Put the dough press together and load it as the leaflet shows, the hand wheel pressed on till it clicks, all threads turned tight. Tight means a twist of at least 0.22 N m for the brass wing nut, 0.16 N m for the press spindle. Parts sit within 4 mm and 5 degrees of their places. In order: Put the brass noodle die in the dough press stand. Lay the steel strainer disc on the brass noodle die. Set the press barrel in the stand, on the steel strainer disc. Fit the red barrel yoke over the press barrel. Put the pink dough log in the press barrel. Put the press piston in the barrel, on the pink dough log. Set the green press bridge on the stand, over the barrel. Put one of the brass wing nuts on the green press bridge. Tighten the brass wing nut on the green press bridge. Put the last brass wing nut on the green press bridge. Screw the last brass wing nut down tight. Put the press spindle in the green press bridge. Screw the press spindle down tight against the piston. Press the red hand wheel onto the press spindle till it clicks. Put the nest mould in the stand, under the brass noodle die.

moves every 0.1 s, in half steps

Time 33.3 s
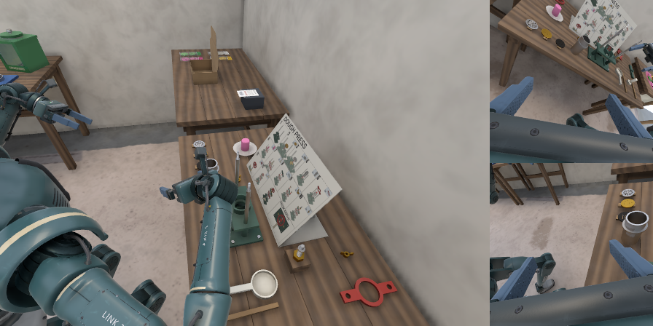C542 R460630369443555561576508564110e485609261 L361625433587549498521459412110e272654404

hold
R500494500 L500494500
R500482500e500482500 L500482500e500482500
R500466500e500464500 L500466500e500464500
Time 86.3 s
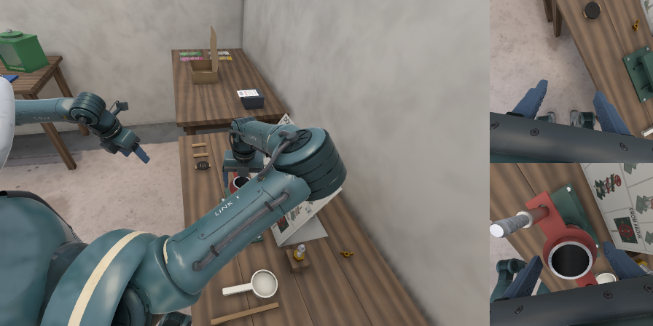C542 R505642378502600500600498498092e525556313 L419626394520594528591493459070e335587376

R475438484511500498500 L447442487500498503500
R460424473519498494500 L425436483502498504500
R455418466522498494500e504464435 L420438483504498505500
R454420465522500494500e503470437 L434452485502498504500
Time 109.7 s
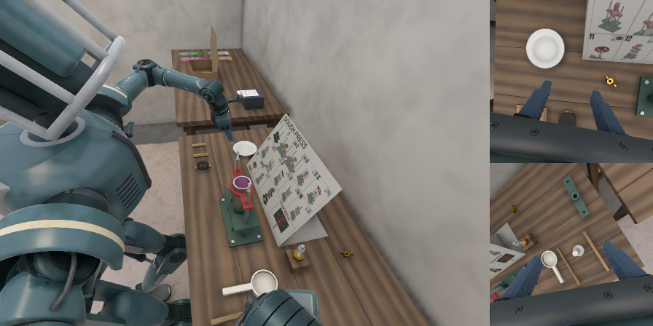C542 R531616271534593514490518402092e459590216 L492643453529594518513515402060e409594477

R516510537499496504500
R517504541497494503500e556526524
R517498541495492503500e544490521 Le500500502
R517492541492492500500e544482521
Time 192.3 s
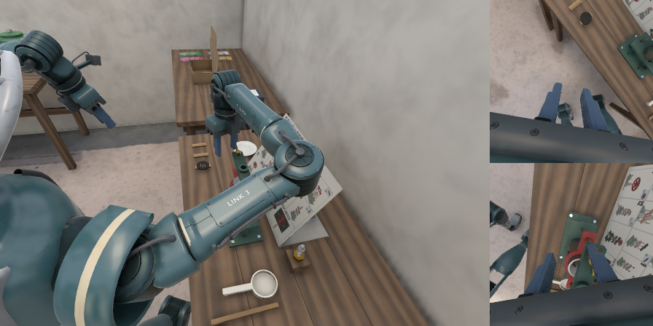C542 R491621394500600498575502566049e527574330 L408595392520594528580501440030e326567381

R554500495500490500500
R554500468501490498500
R533500450501490498500
R502500444500490500500
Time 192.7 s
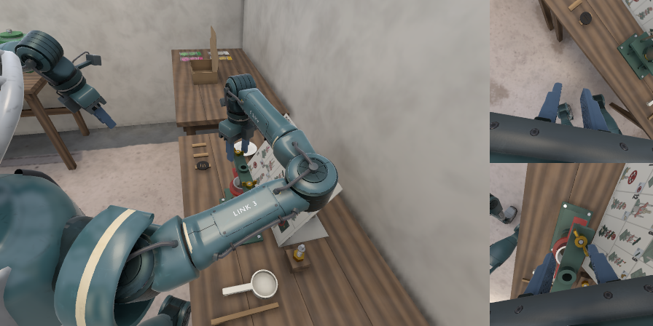C542 R500621389499600499570501571050e531576323 L408595392520594528580501440030e326567381

R471500463500490500500
R450500487498490499500
R448500519500490500500
R463500542499490502500
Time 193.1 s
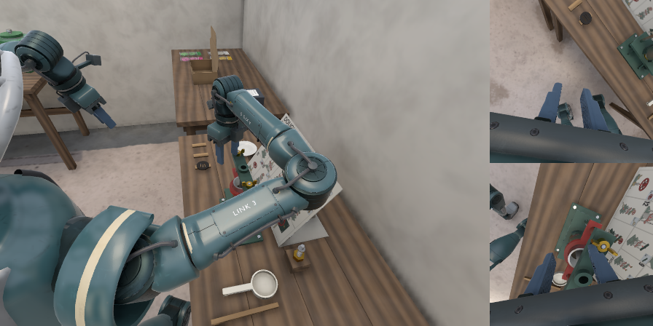C542 R493621386500600499565501576050e531576323 L408595392520594528580501440030e326567381

R494500551499488502500
R523502542500488500500
R548502516502490501500e506498489
R560500490502490501500
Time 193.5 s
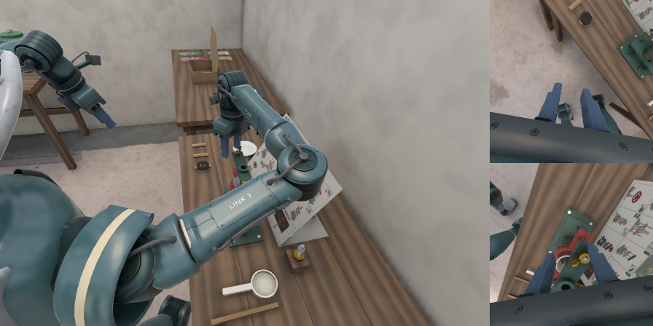C542 R497621393499600498558502582050e528575328 L408595392520594528580500440030e326567381

R551500463501490498500
R529502454501490498500
R506500499
R491500548
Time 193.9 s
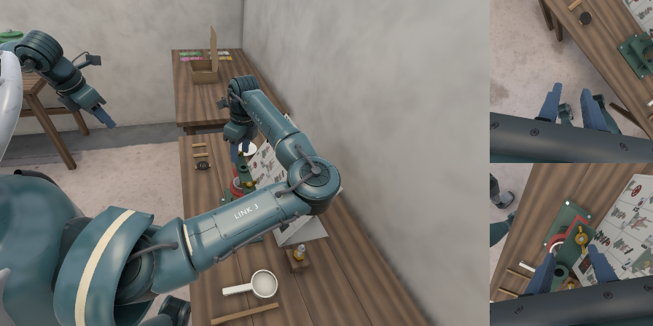C542 R502621389499600499553501585050e532577321 L408595392520594528580501440030e326567381

R489502552
hold
R502500501500500500500
hold
